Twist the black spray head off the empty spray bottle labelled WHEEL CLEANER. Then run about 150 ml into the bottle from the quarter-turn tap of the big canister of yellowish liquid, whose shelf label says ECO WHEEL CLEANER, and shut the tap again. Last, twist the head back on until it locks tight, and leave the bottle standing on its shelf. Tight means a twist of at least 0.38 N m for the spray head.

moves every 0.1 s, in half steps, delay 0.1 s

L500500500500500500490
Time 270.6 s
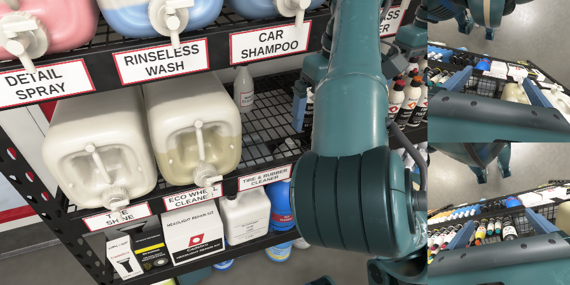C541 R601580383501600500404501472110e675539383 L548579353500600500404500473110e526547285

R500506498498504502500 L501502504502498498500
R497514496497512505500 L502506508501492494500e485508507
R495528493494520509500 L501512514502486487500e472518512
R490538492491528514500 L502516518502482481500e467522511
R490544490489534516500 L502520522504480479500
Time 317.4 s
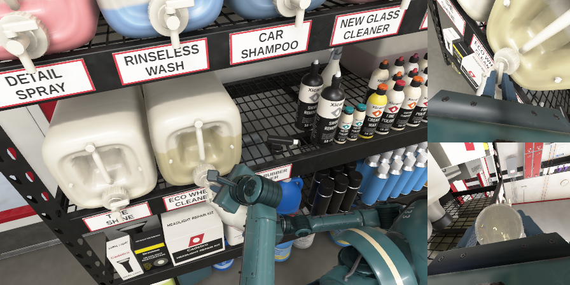C541 R509699374404474493507500400077e637705380 L491642370450561561554466577014e509635266

L499502504500462500500
L499502506502462498500
L499502506502466498500
L499502504502472498500
L496502503500476500500e478504553
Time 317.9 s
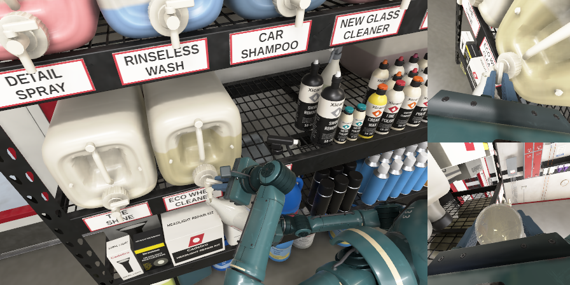C541 R509699374404474493507500400077e637705380 L492643372434561545530466589014e499636283

L496502501500472498500e500456529
L496502503502466498500
L497502507502460500500
L497502507502460500505
L497500507500460500500
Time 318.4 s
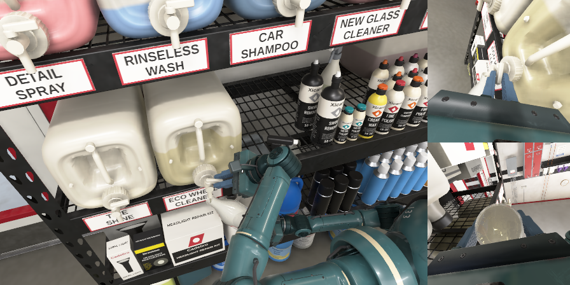C541 R509699374404474493507500400077e637705380 L492643373424560525504466594014e503617290

L497500507500462498500
L496500509502462500500e541424551
L496500509502462500500e543432553
L495500507502462500500e536448556
L495500507502462500500
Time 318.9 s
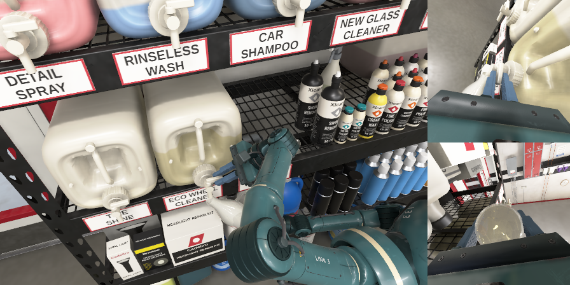C541 R509699374404474493507500400077e637705380 L491643375421561498473467590014e513599304

L497500507502472502500
L498500509502486502505
L498500509500492502505
L498500509500492500500
hold
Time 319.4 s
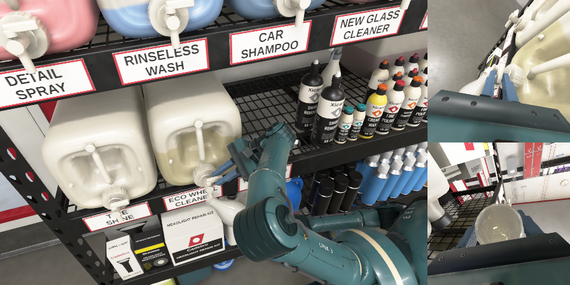C541 R509699374404474493507500400077e637705380 L491643375421560491465466587016e515597308

hold
hold
L498500509500494500512
hold
L498500509
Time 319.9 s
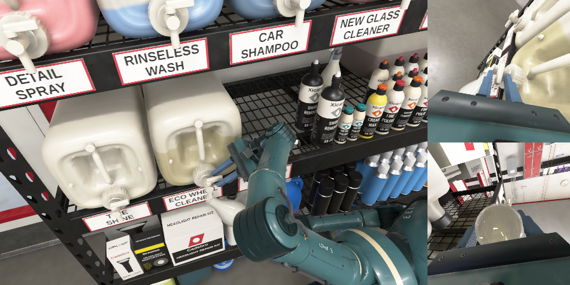C541 R509699374404474493507500400077e637705380 L491643375421560492465465587028e514597308

L504496509
L512488508
L526478509
R500498500500500500500 L542466508
L562460506
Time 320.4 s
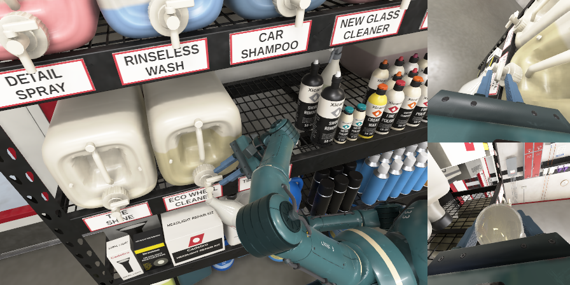C541 R509699374404474493507500400077e637705380 L496639376421560491463465586028e517594309

R500500500 L584456502
R509504502 L597456507497502496500
R521510504 L599460517498508490500e538474525
R536518505 L583476528497516482500e516490527
R550524506500500502500 L554496538495522476500e496504523
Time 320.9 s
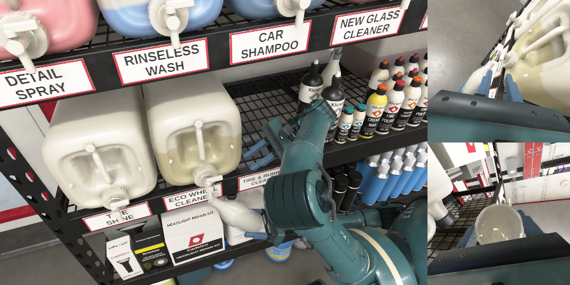C541 R513701374404474493507500400077e641707381 L518629379424565493466469589028e527586315

R562518504500498508500 L533510544493526475500e488510521
R569500499500496518500 L525514546493528473500
R572482494499494525500e554514518 L523514546495528473500
R572474492499494527500e550510517 L523514546497528472500
R570470492499494527500e545508513 L525514546495530473500
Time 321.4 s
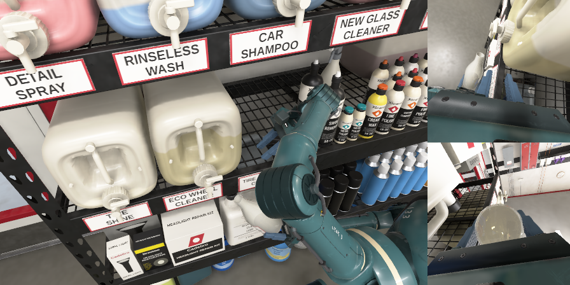C541 R531700374409460490510501401077e656712384 L526632391442581506482480596028e524589321

R570470492500494529500e543508510 L525512546495530473500
R570468492500494529500 L525512546495528474500
R570470492500494529500 L525512546495528474500
R562474492499494525500 L527512544495528473500
R548480495500496518500 L527512544495528473500
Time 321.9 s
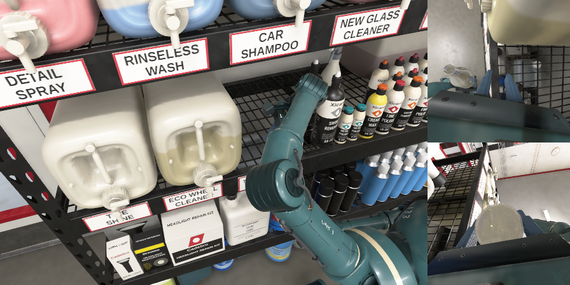C541 R549693372421440487515503401077e666714386 L533636403466593513504487599028e520593328

R528486497500498512500 L527512542495528474500
L527512544497528474500
R502498500 L527510544497528472500
L527510542495528473500
L524508538495526476500
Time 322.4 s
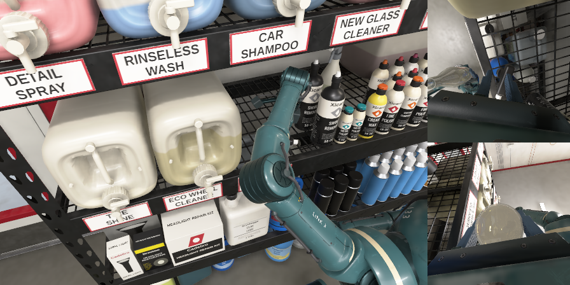C541 R552692372425436486515504401077e668715386 L540638414493599514525488596028e519598337

L518508529497518482500
L511504516498512488500
hold
hold
L500500500502498502522
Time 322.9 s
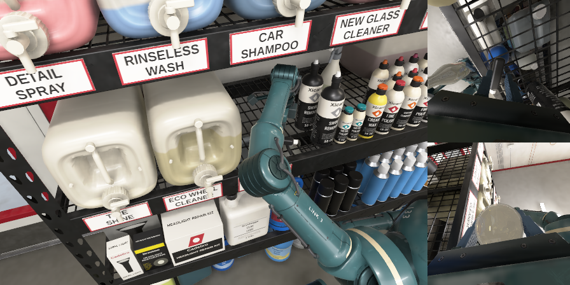C541 R552692372425436486515504401077e668715386 L542640418503599512533488593028e519600341

L501502504e497506505
L499508506500500500500
L499524506493500497500
L500536502487498496500
L502546498483498495500
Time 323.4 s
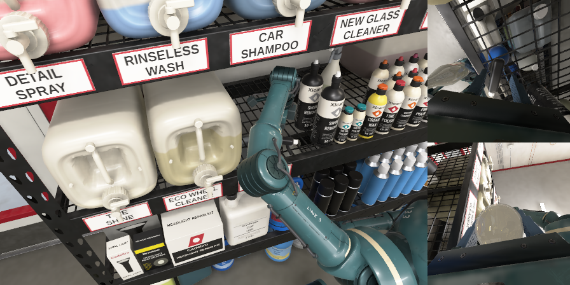C541 R552692372425436486515504401077e668715386 L542644419504600509532491594050e519602343

L501548496483498495500
L499540496487498496500
L502528498489500498500
L502514500
L500504500498500498500
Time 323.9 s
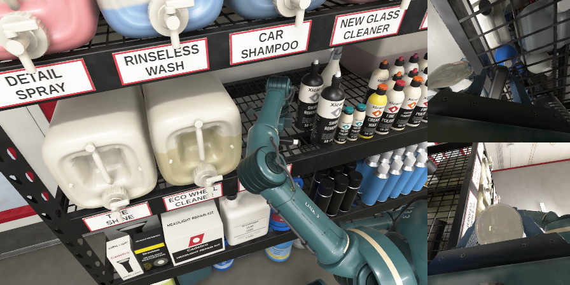C541 R552692372425436486515504401077e668715386 L543653418506600497532501595050e519605347

L500500500
hold
L500500500500500500460
L500500500500500500460
L500500500500500500460
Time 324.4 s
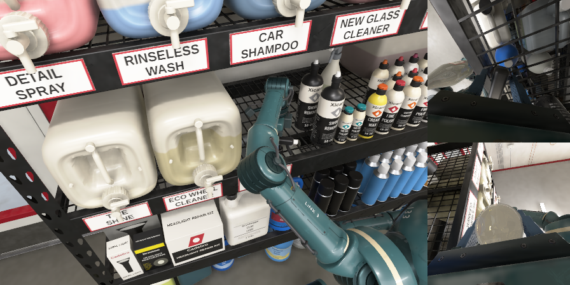C541 R552692372425436486515504401077e668715386 L542653418507600497531500595040e519605347

L500500500500500500460
hold
hold
hold
hold
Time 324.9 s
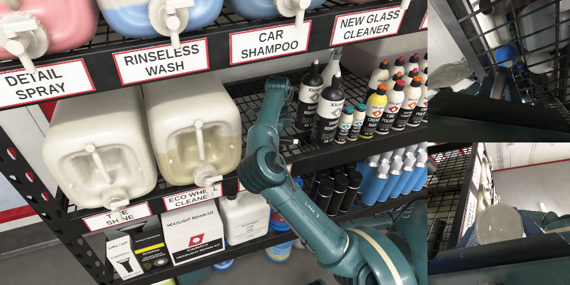C541 R552692372425436486515504401077e668715386 L542653418507600497531501595024e519605347

L502484498504500501500
L502468491507498503500
L508448468507490503500e494482469
L515440444502482500500
L521438422498476498500
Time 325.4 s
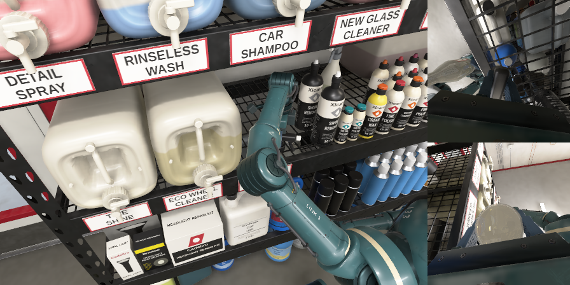C541 R552692372424436486515504401077e668715386 L544644412506600502525497597024e518601341

L524444414493472497500
L519452411491468496500e490486439
L512462414493464493500e482496438
L505478422496464491500
L498488429498464488500
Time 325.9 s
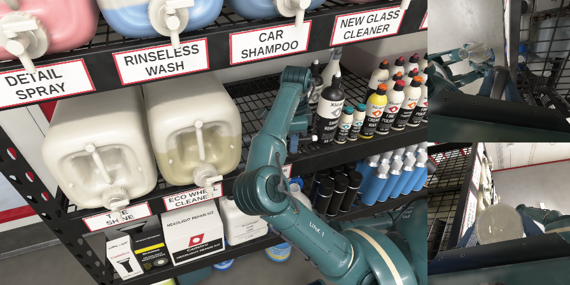C541 R552692372425436486515504401077e668714386 L548632391510599500496501600024e514598324

L493496436500466488500
L492500438500466488500
L492500438500466488500
L492500440499466486500e471542445
L494500450500472490500
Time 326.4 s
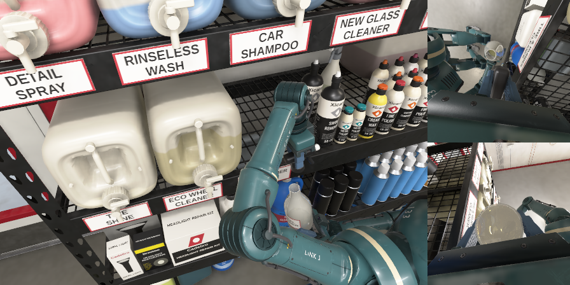C541 R552692372425436486516504401077e668715386 L547632375521598505466502594024e507606308

L495500464500480492500
L498500482499490496500
hold
hold
L500498500
